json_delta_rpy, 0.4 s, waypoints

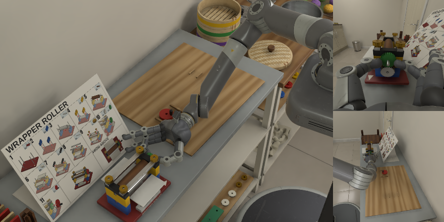R 516 366 95, 16 99 -7, 99 -16 0, 29, tips 0 -28 159, 30 111 168, 0 24 161, -30 103 172. Base. Camera -48 1265 1397, 34 -61 -71, -88 -47 -2

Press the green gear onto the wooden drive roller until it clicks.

{"arm": {"position": {"x": -0.8, "y": -7.3, "z": -0.5}, "grip": 0.26, "thumb": {"thumb_x": 0.0, "thumb_y": -7.3, "thumb_z": -0.1}, "index": {"index_x": 0.0, "index_y": 3.4, "index_z": -2.2}, "middle": {"middle_x": 0.0, "middle_y": 7.8, "middle_z": 0.1}, "ring": {"ring_x": 0.0, "ring_y": 6.3, "ring_z": -3.5}}}
